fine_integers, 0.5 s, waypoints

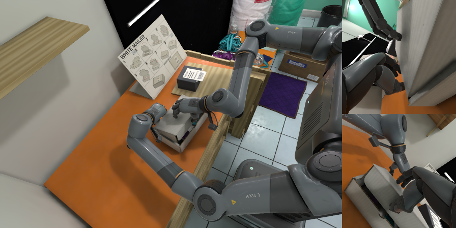R 535 87 988, 29 -5 -96, 95 17 28, 59, tips 18 7 123, 27 82 125, 6 82 124, -16 82 121. L 669 110 935, 36 -20 -91, 13 98 -16, 26, tips 17 -25 123, 25 -68 125, 6 -68 124, -14 -68 121. Camera 290 452 1641, 38 -44 -81, -86 -48 -14
53487,8669,98808,18576,21963,2192,5902,1753,674,12343,2679,8241,12478,560,8210,12430,-1570,8177,12139,66859,11001,93521,1399,27417,-2640,2644,1678,-2507,12344,2542,-6806,12525,560,-6796,12418,-1445,-6776,12054

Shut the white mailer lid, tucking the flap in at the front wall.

53691,8451,97964,18155,21665,2541,4407,1528,1438,12328,2656,8298,12477,560,8265,12432,-1608,8289,12136,66854,11025,93394,1446,27433,-2634,2678,1660,-2491,12341,2541,-6796,12424,560,-6802,12415,-1455,-6781,12052
